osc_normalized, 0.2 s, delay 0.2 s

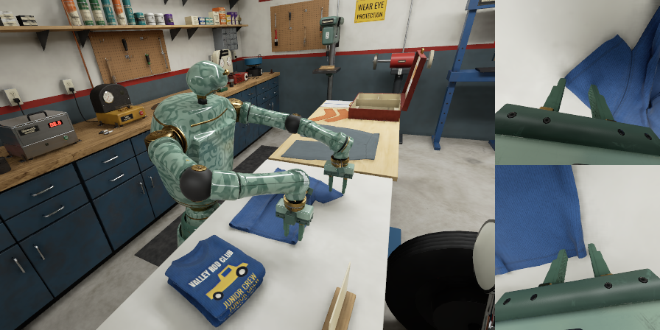R 578 -187 30, -3 0 -100, 100 -1 -3, 38. L 656 145 28, 0 -1 -100, -100 0 0, 41. Base. Camera 790 -806 631, -46 77 -45, 88 47 -8

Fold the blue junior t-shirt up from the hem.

[0.001, 0.000, -0.037, 0.000, 0.000, 0.000, 0.32, 0.004, -0.003, -0.024, 0.000, 0.000, 0.000, 0.25, 0.000, 0.000, 0.000]
